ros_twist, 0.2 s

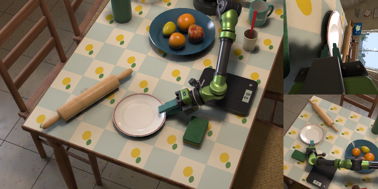R 654 28 774, 45 -78 -42, 21 -37 91, 16. Camera 1575 419 2180, -54 -28 -79, -40 91 -5

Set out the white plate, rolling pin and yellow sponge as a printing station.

twist: {linear: {x: 0.000, y: 0.000, z: 0.000}, angular: {x: 0.00, y: 0.00, z: 0.00}}
gripper: {position: 0.021}
